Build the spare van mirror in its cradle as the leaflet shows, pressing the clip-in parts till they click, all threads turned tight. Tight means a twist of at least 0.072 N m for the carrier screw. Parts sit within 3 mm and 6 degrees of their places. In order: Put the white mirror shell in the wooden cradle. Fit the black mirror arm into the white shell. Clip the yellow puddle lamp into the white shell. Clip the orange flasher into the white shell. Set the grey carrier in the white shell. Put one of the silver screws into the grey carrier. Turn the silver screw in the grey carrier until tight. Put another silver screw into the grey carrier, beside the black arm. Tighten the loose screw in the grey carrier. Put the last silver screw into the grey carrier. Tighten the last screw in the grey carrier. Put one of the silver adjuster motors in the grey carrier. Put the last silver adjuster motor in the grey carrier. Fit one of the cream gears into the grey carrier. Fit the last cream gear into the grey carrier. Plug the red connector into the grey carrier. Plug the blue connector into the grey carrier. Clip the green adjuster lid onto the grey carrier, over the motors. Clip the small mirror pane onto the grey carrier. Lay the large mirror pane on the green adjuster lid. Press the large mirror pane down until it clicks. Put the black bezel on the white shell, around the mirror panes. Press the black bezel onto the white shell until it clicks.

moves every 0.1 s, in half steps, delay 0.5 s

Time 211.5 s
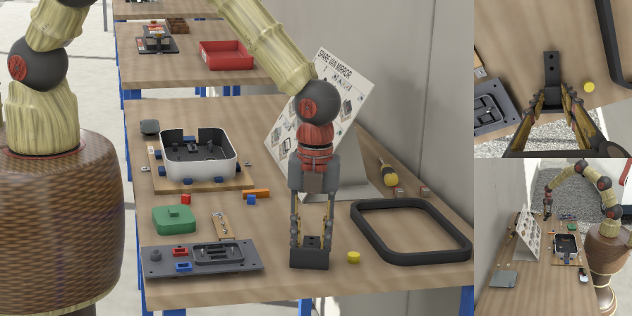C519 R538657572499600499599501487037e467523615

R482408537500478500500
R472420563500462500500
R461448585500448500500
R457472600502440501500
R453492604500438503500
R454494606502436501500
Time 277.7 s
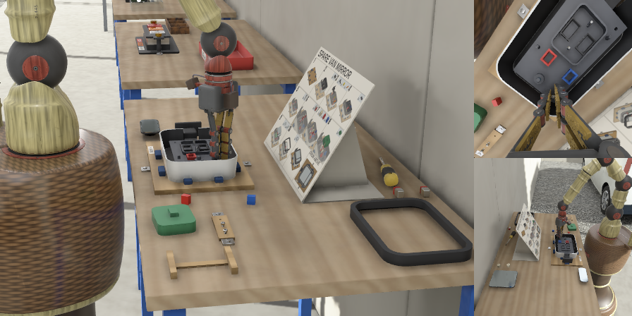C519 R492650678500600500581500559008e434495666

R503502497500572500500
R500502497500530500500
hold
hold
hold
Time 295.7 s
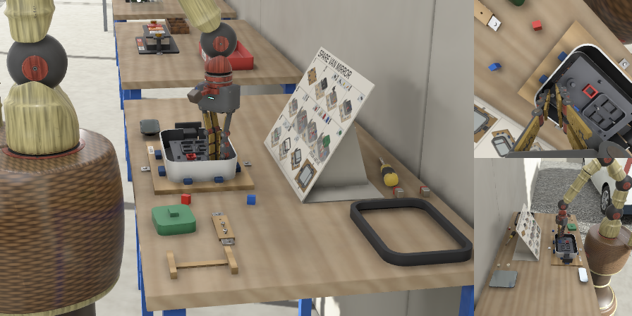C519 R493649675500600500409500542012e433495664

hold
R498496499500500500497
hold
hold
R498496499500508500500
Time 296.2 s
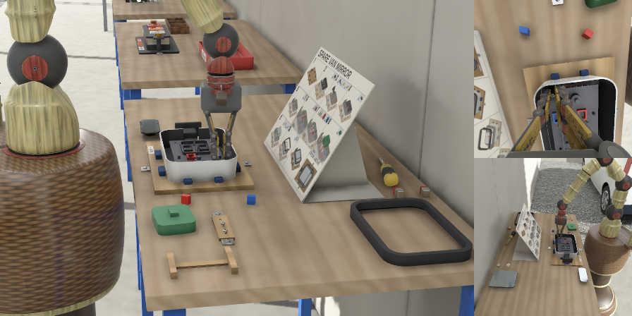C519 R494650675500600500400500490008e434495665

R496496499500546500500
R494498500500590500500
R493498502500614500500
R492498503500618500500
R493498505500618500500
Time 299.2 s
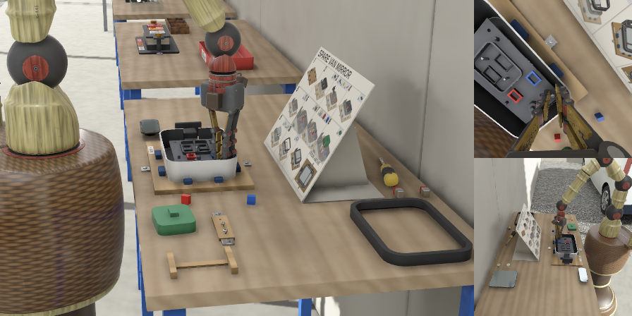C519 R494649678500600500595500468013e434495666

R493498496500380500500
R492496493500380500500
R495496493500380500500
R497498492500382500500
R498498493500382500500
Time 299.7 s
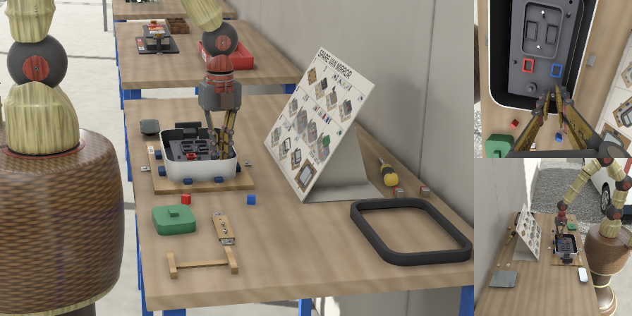C519 R493649678500600500582500557013e433495666

R500498494500382500500
R501496493500380500500
R501498493500380500500
R502498494500380500500
R504498495500382500500
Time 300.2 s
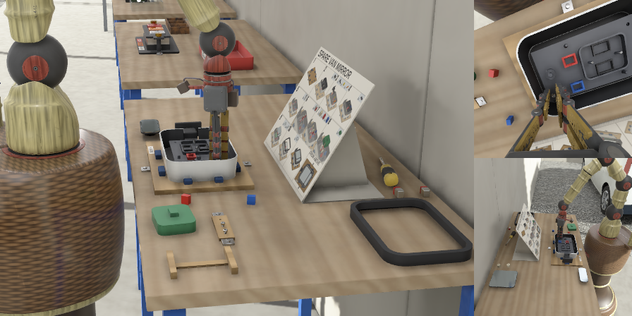C519 R492649676500600500491500600013e432495665

R505498497498382499500
R505498497498388499500
R501500498500426500500
R498502499500470500487
R498502499
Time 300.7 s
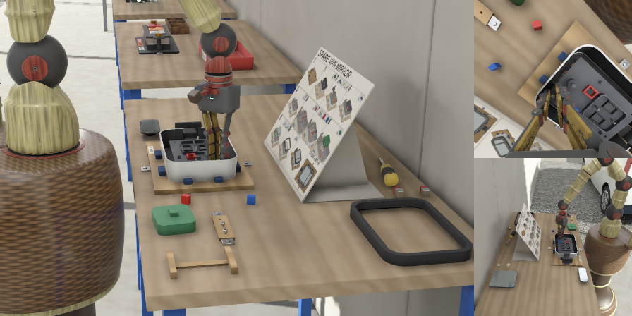C519 R493649675500600500409500542013e433495664

hold
hold
hold
hold
hold
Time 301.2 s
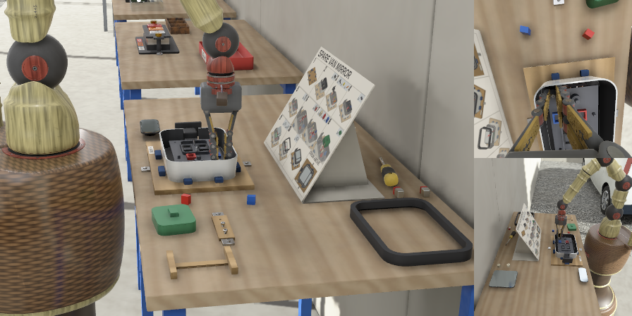C519 R494650675500600500401500489010e434495665

hold
hold
hold
R496500499500548500500
R493502499500594500500
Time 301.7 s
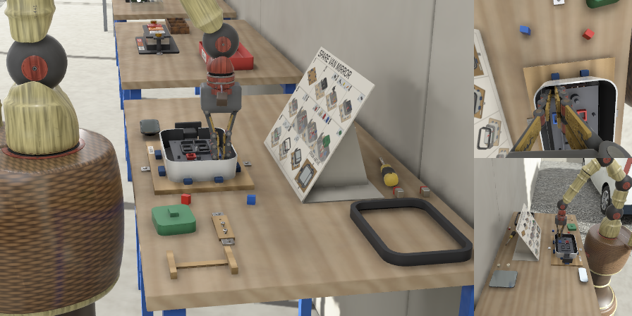C519 R494650675500600500401500490008e434495665

R492502501500620500500
R492502503500622500500
R493502505500622500500
R495504506500622500500
R496504505500622500500
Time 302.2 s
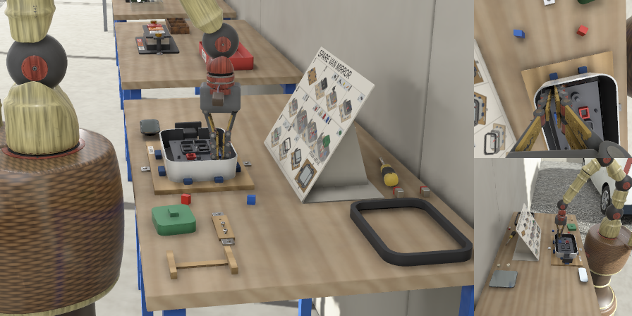C519 R493650675500600500404500529007e433495665

R498504506500622500500
R500504506500622500500
R500504506500622500500
R502504504500622500500
R505506504500622500500
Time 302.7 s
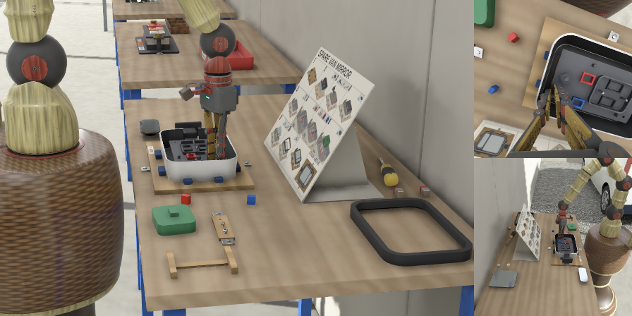C519 R492650676500600500468500595007e433495665

R506506502500622500500
R506506500500622500500
R506506500500622500500
R507506498500622500500
R505506497500624500500
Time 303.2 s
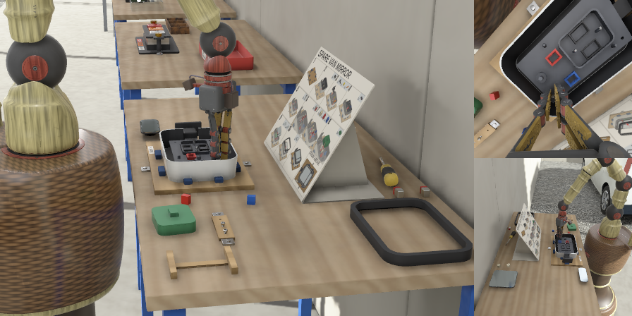C519 R492650678500600500566500575007e433495666

R504508495500616500510
R503508497500576500505
R500508497501534498500
hold
hold
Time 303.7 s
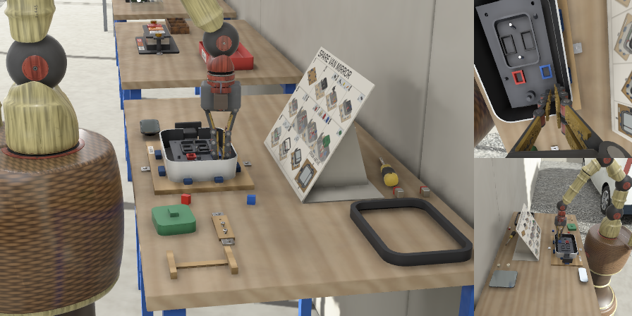C519 R494650678499600500598501481007e435496666

hold
hold
R497504497
R497498497
hold
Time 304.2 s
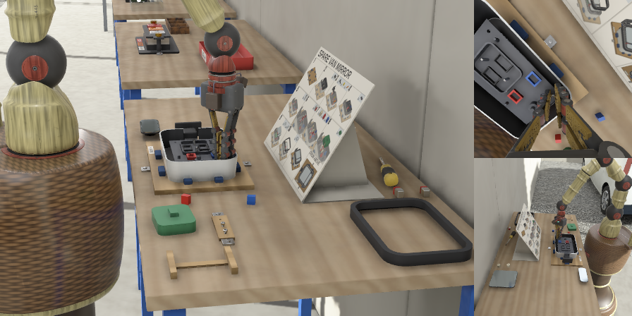C519 R494650678500600500586500450012e435496666

hold
R497484500
R497466497500500500500
R499438486498496499500
R499424467500492500507
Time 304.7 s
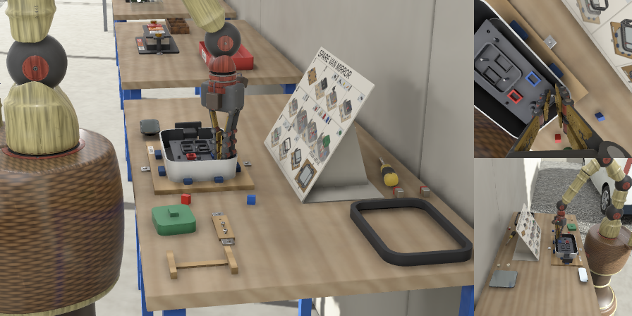C519 R495650678500600500586500450012e434495666

R501438435500486500500
R503470405499478502500
R504500388499474502500
R505518383499472502500
R503528384499472502500
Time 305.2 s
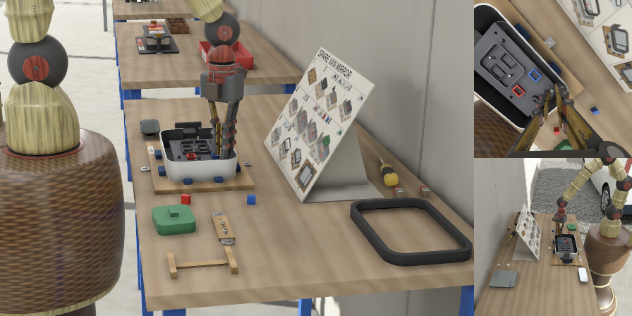C519 R494637673500600500588500453013e426491663

R501528382498472499500
R500526384498472499500
R500524384497472500500
R501526385496472499500
R502526391496474499500
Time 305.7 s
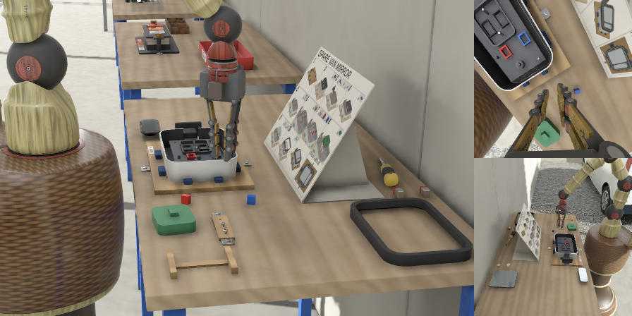C519 R496639648500600501596501472020e427491655

R500524408497478500500
R500520429497482500500
R498522456
R498520477497494500500
R497516492
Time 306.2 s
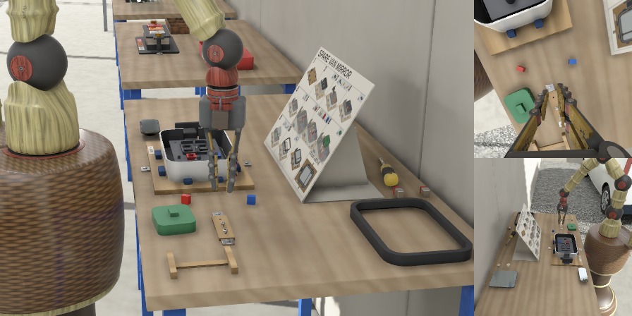C519 R496646619500600501600500496020e434495642

R497510497
R497504500
hold
hold
hold
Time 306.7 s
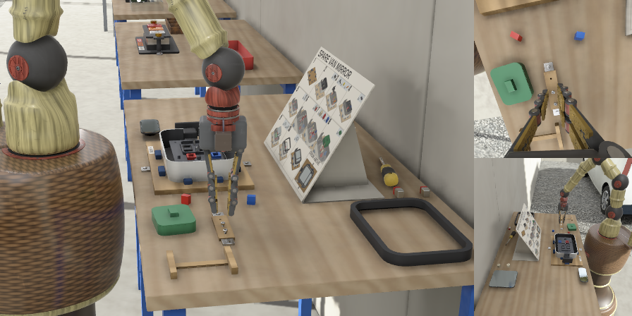C519 R497651609499600500600501505020e439499636

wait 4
R497506503
R497516503500502497500
R499522502
R497518500
R497510500
hold
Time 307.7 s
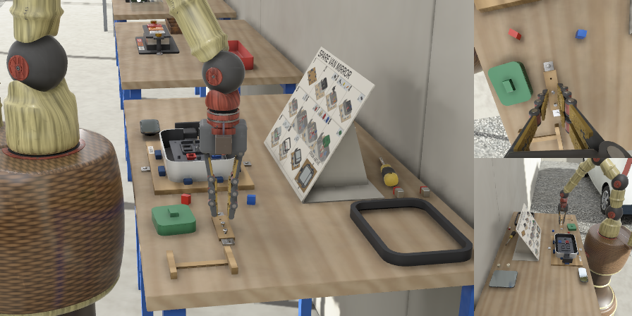C519 R497653609499600500600501505020e440500636

hold
R497496500501500498487
hold
R497498500500500500500
hold
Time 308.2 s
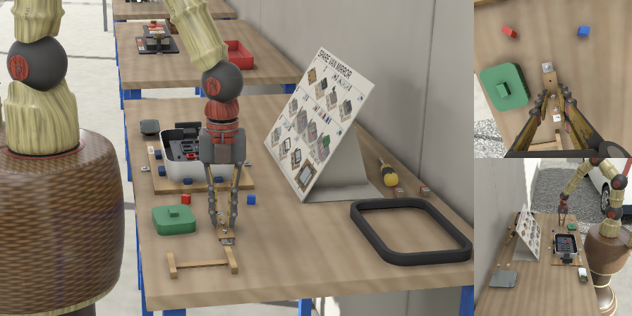C519 R497657609500600500600500504020e442502635

hold
R497496500
hold
hold
hold
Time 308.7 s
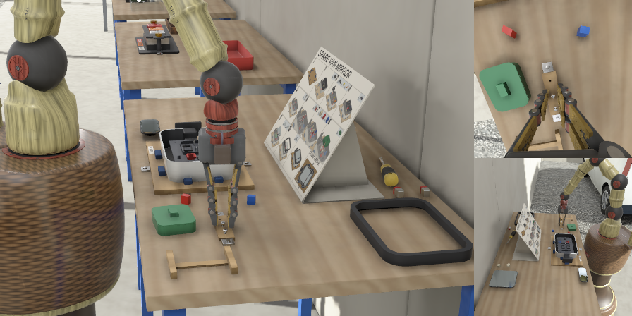C519 R497657609501600500600499504018e442502635

R497496500500500500497
hold
hold
hold
hold
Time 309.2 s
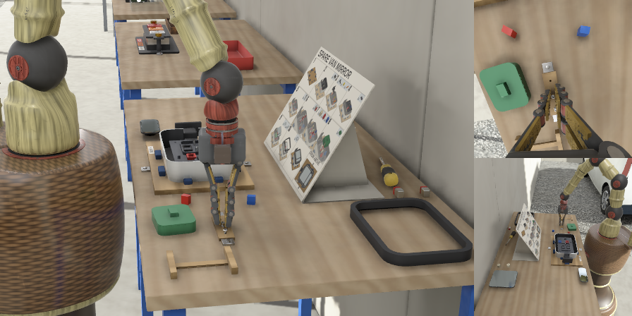C519 R496657609500600500600500504008e442502635

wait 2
R497482500
R497464503
R496434507500498500500
R494414519500492500500
R494414547500482500500
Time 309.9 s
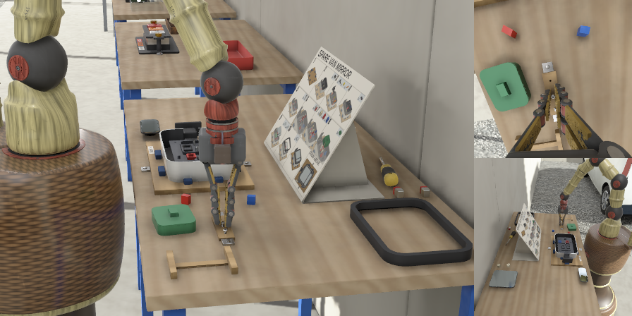C519 R497657609501600500600499504008e442502635

R489432580500472500500
R485464603500464500500
R483486615502460501500
R483500618502458501500
R483502618502458501500
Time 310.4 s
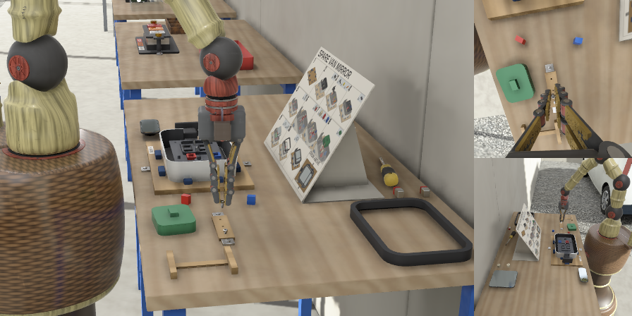C519 R496641613501600500600499510008e432494641

R482504619502458501500
R482502619502456501500
R482500619503456500500
R484498620503458500500
R482498619503458500500
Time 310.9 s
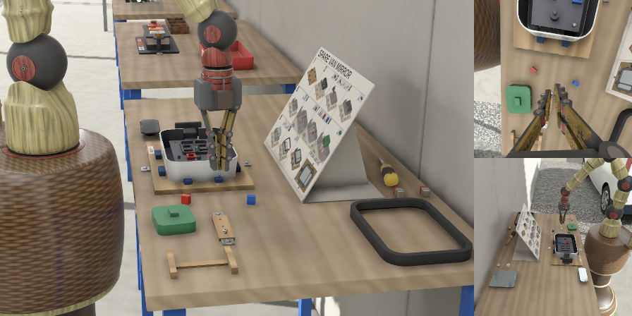C519 R493637641500600499591500542008e424490653

R482496619504458501500
R483496618504458501500
R485494619503458500500
R485494619503456500500
R485492619504456501500
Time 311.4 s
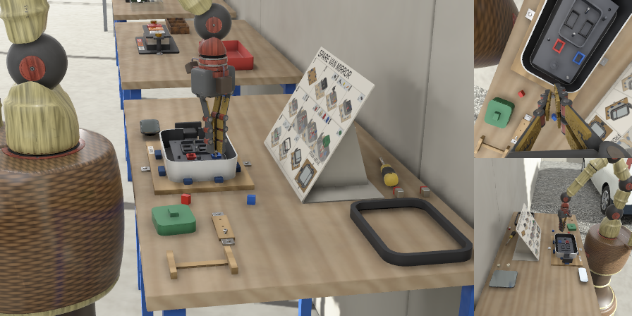C519 R489638671500600498569501573008e421489662

R483494618503458503500
R486496612503460500500
R487506592503468500500
R489516565504476501500
R493522536503486503500
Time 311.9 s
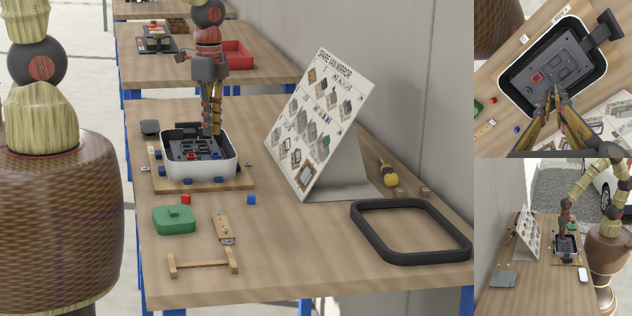C519 R486637701501600499537501593008e421490671

R497524513
R499518502503498500500
R498512499
hold
hold
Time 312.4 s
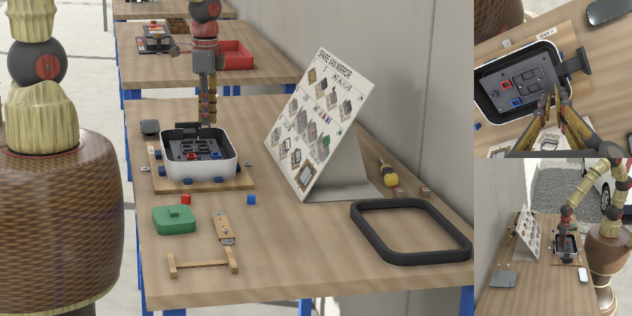C519 R483640722500600499513501599008e425493680

hold
hold
hold
hold
R502498494
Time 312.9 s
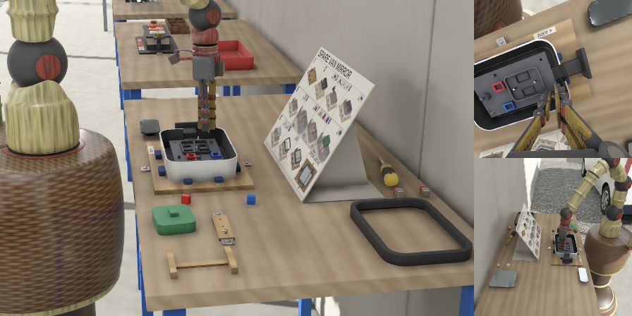C519 R483642722500600500512500599008e427494682

hold
hold
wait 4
R500496497
hold
R500498497
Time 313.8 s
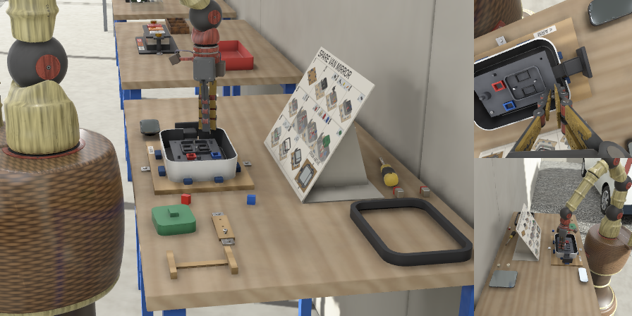C519 R483642722500600500512500599008e427494682

R500508497
R498518499
R498522499
R498518499
R500514497
R500508497
R500504497
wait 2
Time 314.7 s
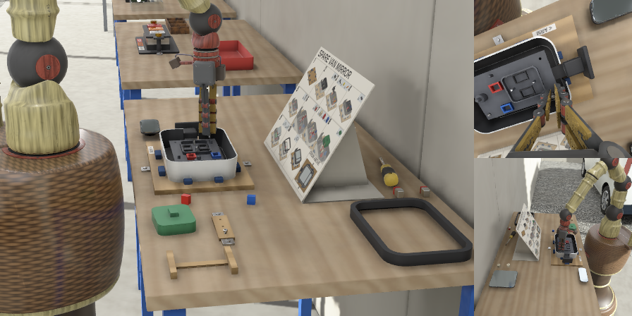C519 R483646722500600500512500599008e429496683

hold
R500498497
R500500497
R500502497
R500504497500508500500
